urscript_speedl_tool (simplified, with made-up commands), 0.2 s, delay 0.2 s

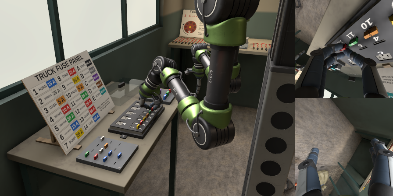R 282 570 1520, -12 78 61, -31 -61 73, 126, tips 0 -75 146, 12 74 147, -12 74 147. L 17 523 1068, 8 89 45, -94 22 -26, 0, tips 0 8 143, 12 -11 146, -12 -4 143. Base. Camera 572, 0 41 91, 100 0 0

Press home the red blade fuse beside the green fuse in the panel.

right: speedl(in_tool([0.000, 0.000, 0.000, 0.00, 0.00, 0.00]), a=5)
right: rq_move(0)
right: set_thumb([0.000, 0.000, 0.000])
right: set_index([0.000, 0.000, 0.000])
right: set_middle([0.000, 0.000, 0.000])
left: speedl(in_tool([-0.016, -0.011, -0.040, -0.04, 0.23, 0.32]), a=5)
left: rq_move(247)
left: set_thumb([0.000, -0.015, 0.002])
left: set_index([0.000, 0.008, -0.002])
left: set_middle([0.000, 0.011, 0.005])
set_base([0.000, 0.000, 0.00])
